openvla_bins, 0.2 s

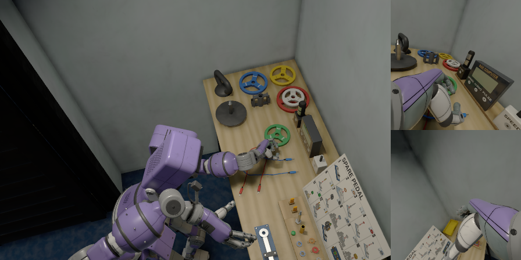R 136 266 1144, 76 -2 65, 43 76 -48, 96, tips 15 -12 123, 21 106 124, 4 106 125, -13 107 122. L 394 101 1845, 86 29 42, -2 84 -55, 13, tips 17 -27 106, 17 -67 108, 6 -43 75, -10 -40 66. Base. Camera 2575, -13 -54 -83

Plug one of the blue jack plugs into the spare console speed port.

128 128 128 128 128 128 255 128 128 128 128 128 128 128 128 128 128 128 128 133 141 150 128 128 128 35 128 128 128 128 128 128 128 128 128 128 128 128 128 128 128
